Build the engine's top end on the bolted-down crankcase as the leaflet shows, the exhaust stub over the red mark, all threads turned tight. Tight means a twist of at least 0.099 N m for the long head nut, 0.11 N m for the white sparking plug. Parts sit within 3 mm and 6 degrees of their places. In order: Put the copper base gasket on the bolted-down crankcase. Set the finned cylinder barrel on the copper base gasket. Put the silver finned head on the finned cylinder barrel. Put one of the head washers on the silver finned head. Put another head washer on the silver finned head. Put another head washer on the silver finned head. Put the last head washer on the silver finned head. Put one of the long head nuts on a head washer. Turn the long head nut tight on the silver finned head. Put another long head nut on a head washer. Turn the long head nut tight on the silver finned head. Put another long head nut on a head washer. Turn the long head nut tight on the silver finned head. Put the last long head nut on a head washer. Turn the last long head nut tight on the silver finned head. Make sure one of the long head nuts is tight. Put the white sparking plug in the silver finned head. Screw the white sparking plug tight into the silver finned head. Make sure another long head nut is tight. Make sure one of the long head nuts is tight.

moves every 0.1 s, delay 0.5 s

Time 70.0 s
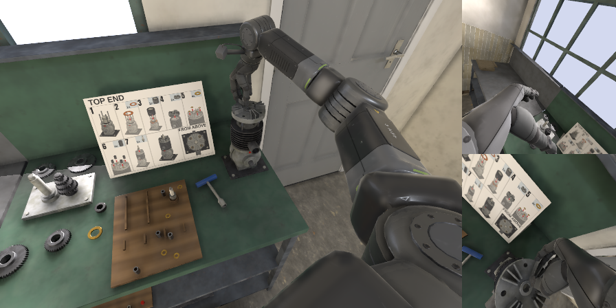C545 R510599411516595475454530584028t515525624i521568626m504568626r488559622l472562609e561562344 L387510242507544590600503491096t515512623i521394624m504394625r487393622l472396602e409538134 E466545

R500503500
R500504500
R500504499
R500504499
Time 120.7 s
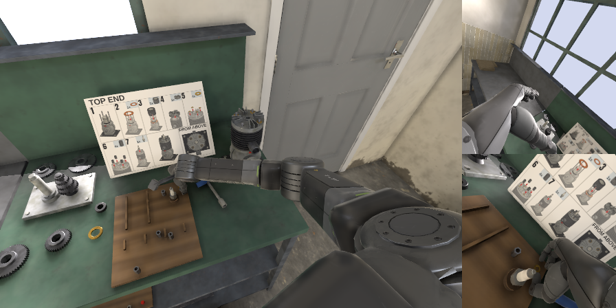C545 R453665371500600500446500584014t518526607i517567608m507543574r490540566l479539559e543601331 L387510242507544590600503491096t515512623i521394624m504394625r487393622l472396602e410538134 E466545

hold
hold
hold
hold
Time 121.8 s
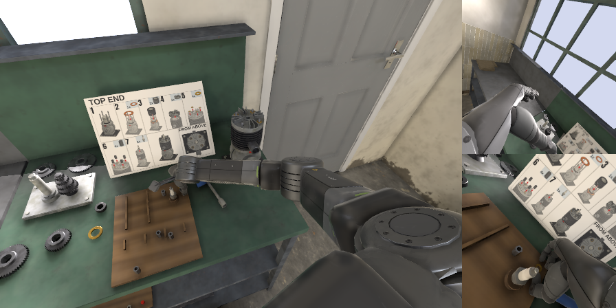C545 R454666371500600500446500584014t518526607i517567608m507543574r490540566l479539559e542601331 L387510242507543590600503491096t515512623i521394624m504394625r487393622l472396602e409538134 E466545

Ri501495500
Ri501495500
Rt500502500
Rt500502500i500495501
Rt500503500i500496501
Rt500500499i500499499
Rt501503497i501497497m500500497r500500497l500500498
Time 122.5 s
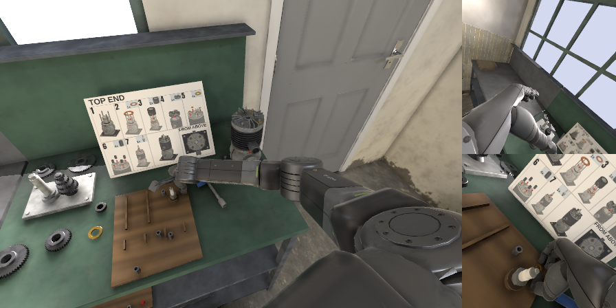C545 R453666371500600500446500584007t518531607i518562607m507543574r490540566l479539559e542601331 L387510242507544590600503491096t515512623i521394624m504394625r487393622l472396602e410538134 E466545

hold
R501498500t500505498i500496498m500500497r500500497l501500497
R501494501t500504498m500500497r500500497l501501498
R500488501i501495498m500500497l501501498
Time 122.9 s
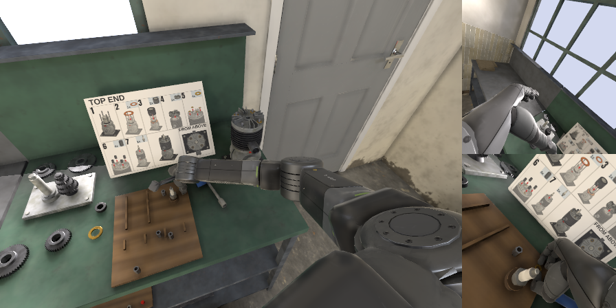C545 R453666371500600500446500584004t517532607i518558609m507543574r490540566l479539559e542601331 L387510242507543590600503491096t515512623i521394624m504394625r487393622l472396602e410538134 E466545

R500483501m500500497r500500497l500500498
R500482501
R500484501m500500497r500501498l500501498
R501489501
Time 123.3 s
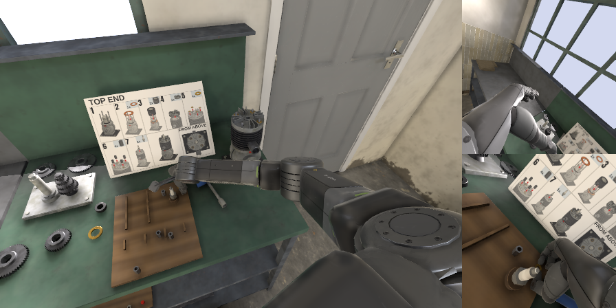C545 R454666371500600500446500584004t518532607i518559608m507544571r490540563l479539557e542601331 L387510242507543590600503491096t515512623i521394624m504394625r487393622l472396602e409538134 E466545

hold
Rm500501499r500501499l500500499
hold
hold
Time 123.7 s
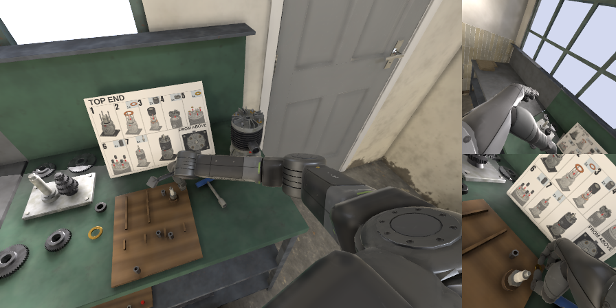C545 R453660371500600500446500584004t518533607i519559608m507544568r490540560l479540554e544599332 L387510242507544590600503491096t515512623i521394624m504394625r487393622l472396602e410538134 E466545

hold
hold
R500500500
hold
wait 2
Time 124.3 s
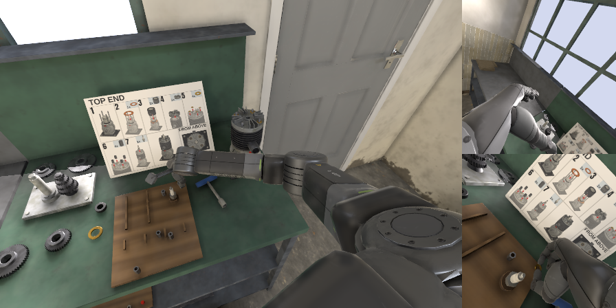C545 R454658371500600500446500584004t518533607i519559608m507545565r490542558l478541552e544599333 L387510242507544590600503491096t515512623i521394624m504394625r487393622l472396602e410538134 E466545

R508487504500506500500
R517472507500512500500
R524460510500516500500
R528456511499518500500e516484509
R531454512499520500500e515481510
R532455513499520500500
R534456514499520499500
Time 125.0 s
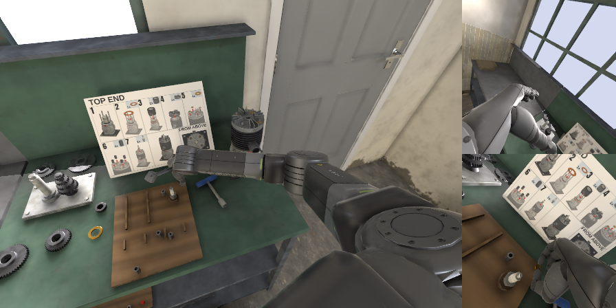C545 R456654372500600500451500587004t518533607i519559608m507545565r490542558l478541552e545598333 L387510242507544590600503491096t515512623i521394624m504394625r487393622l472396602e410538134 E466545

R535456514500520499500
R537458515500520499500
R538460515499520500500
R541464517499521500500
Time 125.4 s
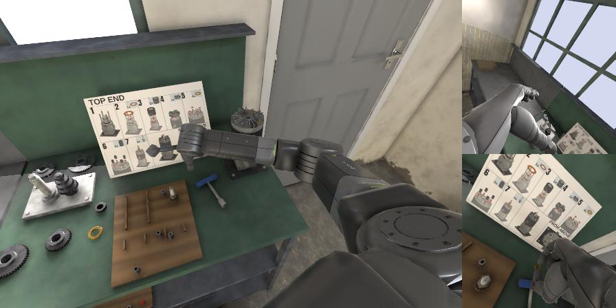C545 R467637376499600500475500597004t518533607i519559608m507545565r490542558l478541552e551592336 L387510242507543590600503491096t515512623i521394624m504394625r487393622l472396602e409538134 E466545

R544468517500521500500e515482504
R547475519500520499500
R547484519499519499500
R540494516499516500500
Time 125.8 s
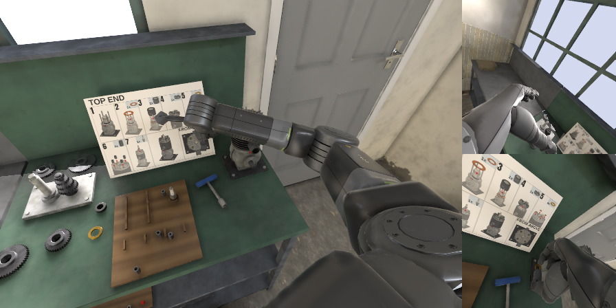C545 R479621381500600500499500600004t518533607i519559608m507545565r490542558l478541552e557586339 L387510242507544590600503491096t515512623i521394624m504394625r487393622l472396602e409538134 E466545

R530501512500511500500
R516503507500506499500
R505501503
hold
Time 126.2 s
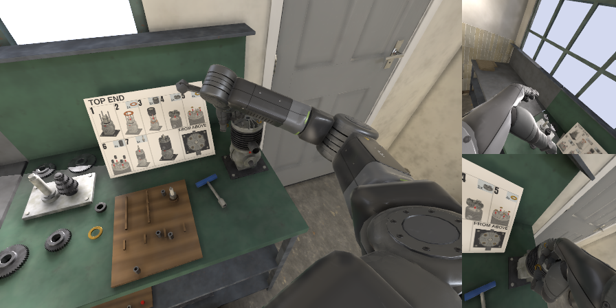C545 R500607389499600500532500595004t518533607i519559608m507545565r490542558l478541552e564580340 L387510242507544590600503491096t515512623i521394624m504394625r487393622l472396602e409538134 E466545

hold
hold
hold
R499501501
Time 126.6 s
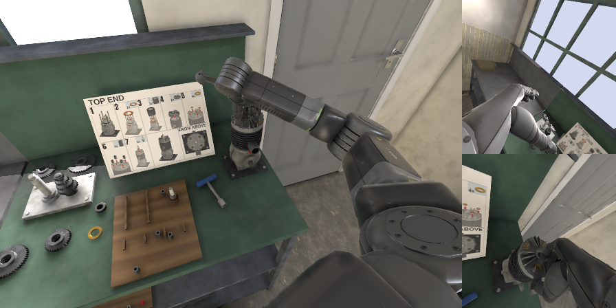C545 R510607393499600500545501589004t518533607i519559608m507545565r490542558l478541552e569578339 L387510242507544590600503491096t515512623i521394624m504394625r487393622l472396602e409538134 E466545

R499503501
R499504501
R500505500
R500506500
R500505500
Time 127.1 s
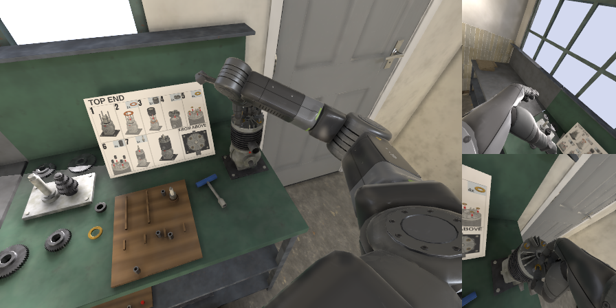C545 R510607393500600500545500589004t518533607i519559608m507545565r490542558l478541552e569578339 L387510242507544590600503491096t515512623i521394624m504394625r487393622l472396602e409538134 E466545

R500499500
hold
hold
hold
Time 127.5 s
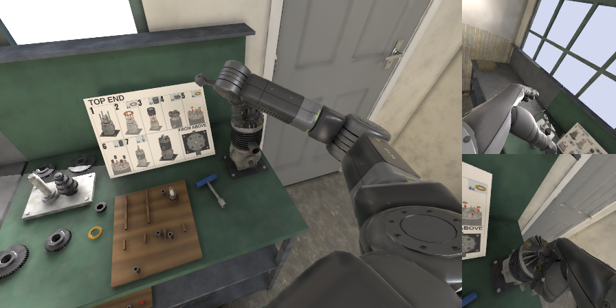C545 R510609393500600500545500589004t518533607i519559608m507545565r490542558l478541552e569579338 L387510242507544590600503491096t515512623i521394624m504394625r487393622l472396602e409538134 E466545

R500500501t500503499i501494497r500501499
hold
Rt500502499i501495498
Rt500501499i500499499
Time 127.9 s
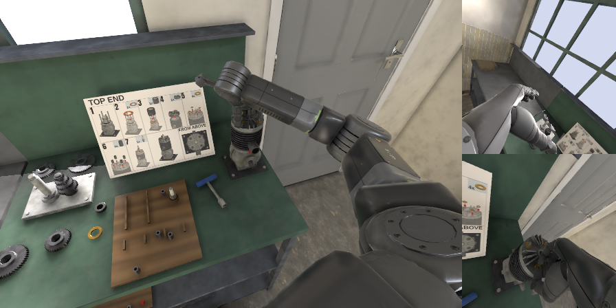C545 R510609393500600500545500590004t518533607i519559608m507545565r490542558l478541552e569579338 L387510242507544590600503491096t515512623i521394624m504394625r487393622l472396602e409538134 E466545

Rt500500499i500501500r500499501
Rt500499499i500502500
Rt500498500i500503500
Rt500495500i499506500m500499502r500500502l500500502
Ri499507500m500499505r500499504
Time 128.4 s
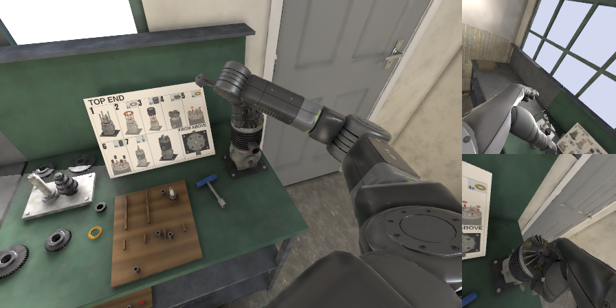C545 R510609393500600500545500589004t518532607i519558608m507545565r490542557l478541552e569579338 L387510242507544590600503491096t515512623i521394624m504394625r487393622l472396602e409538134 E466545

Ri499505500m500500506r500499504l501498505
Rm499500506r500499505
Rm499500504r500500504l500500503
R500498501m500500503l500500502
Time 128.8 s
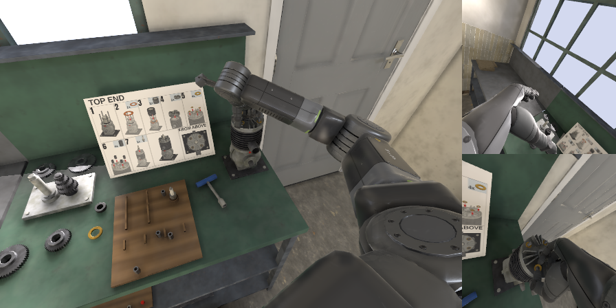C545 R510609393500600500545500590006t518531607i519560608m507545565r490541558l478541552e569579338 L387510242507544590600503491096t515512623i521394624m504394625r487393622l472396602e409538134 E466545

R500486501l500500502
R500474501m500500501
R499478500r500500501
R499490500
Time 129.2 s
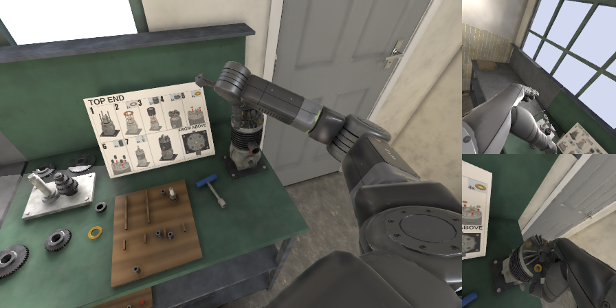C545 R510609393500600500545500590013t518527606i518567608m507544571r490540563l479539557e569579338 L387510242507544590600503491096t515512623i521394624m504394625r487393622l472396602e409538134 E466545

hold
hold
hold
R500501500
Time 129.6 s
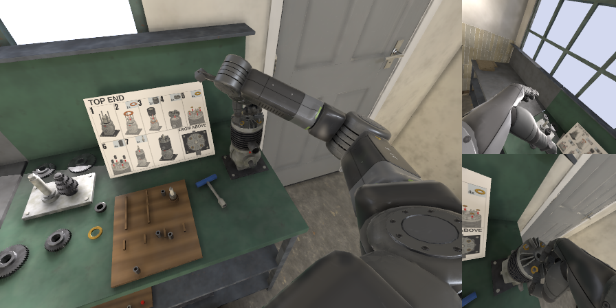C545 R510604393500600500545500589014t518527606i517567608m506544574r490541565l479539559e568577339 L387510242507544590600503491096t515512623i521394624m504394625r487393622l472396602e409538134 E466545

R500503499
R500505498
R500505498
R500505498
R500506498
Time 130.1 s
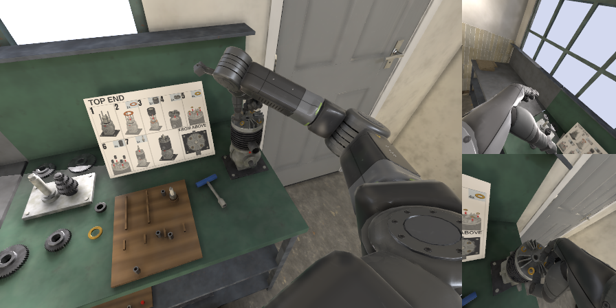C545 R510601393500600500545500589014t518527606i517567608m506544574r490540566l479539559e568577340 L387510242507544590600503491096t515512623i521394624m504394625r487393622l472396602e409538134 E466545

R500506498
R500505499
R501505499
R501505499
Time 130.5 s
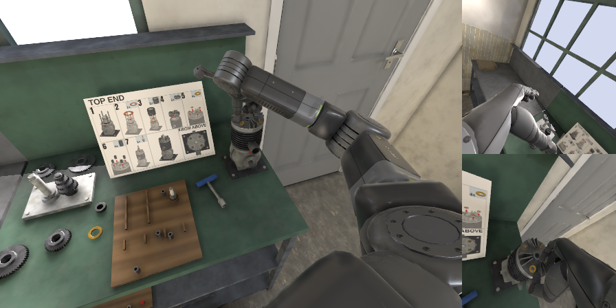C545 R510603392500600500545500590014t518527606i517567608m506544574r490540566l479539559e568577339 L387510242507544590600503491096t515512623i521394624m504394625r487393622l472396602e409538134 E466545

R500506500
R500505501
R500505501
R500504501
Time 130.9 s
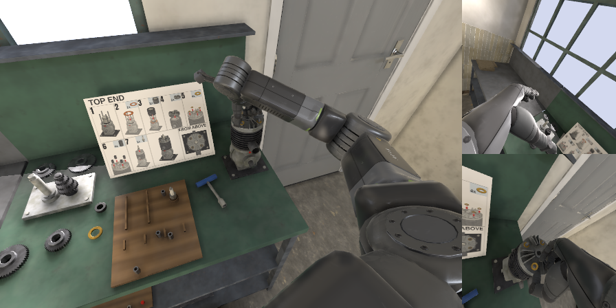C545 R510605391500600500545500590014t518527606i517567608m506544574r490540566l479539559e569578339 L387510242507544590600503491096t515512623i521394624m504394625r487393622l472396602e409538134 E466545

R500504501
R500504501
R501504501
hold
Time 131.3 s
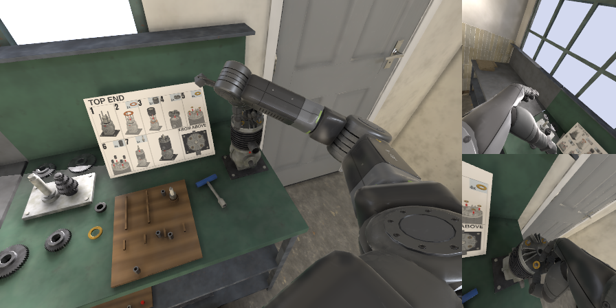C545 R510608391500600500545500590014t518527606i517567608m506544574r490540566l479539559e569579338 L387510242507544590600503491096t515512623i521394624m504394625r487393622l472396602e409538134 E466545

hold
hold
R500496500
R500491500
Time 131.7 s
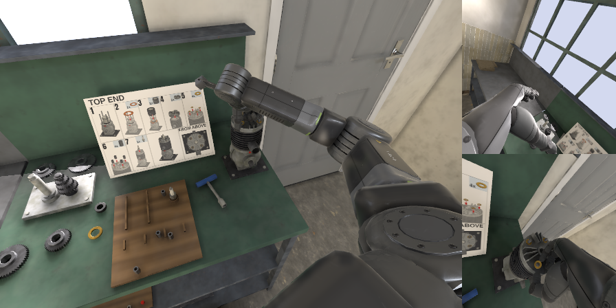C545 R510610391500600500545500590014t518527606i517567608m506544574r490540566l479539559e569580338 L387510242507544590600503491096t515512623i521394624m504394625r487393622l472396602e409538134 E466545

R499485500
R499483501
R499488501
hold
hold
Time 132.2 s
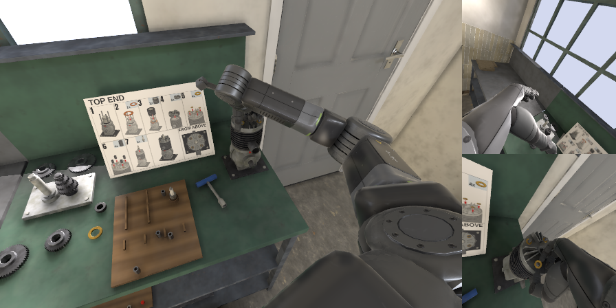C545 R510610391500600500545500590014t518527606i517567608m506544574r490540566l479539559e570580338 L387510242507544590600503491096t515512623i521394624m504394625r487393622l472396602e409538134 E466545

hold
R500501500
R500502498
R499503496
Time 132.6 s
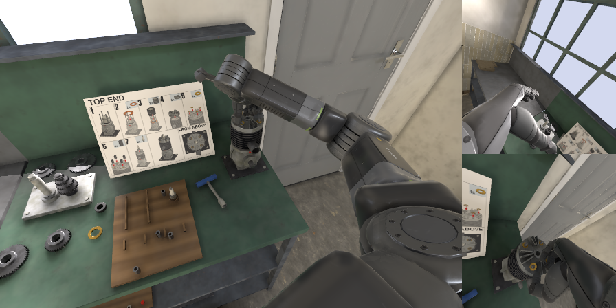C545 R510604391500600500545500589014t518527606i517567608m506544574r490540566l479539559e569578339 L387510242507544590600503491096t515512623i521394624m504394625r487393622l472396602e409538134 E466545

R499504495
R499504496
R499504497
R499504498
R499505499
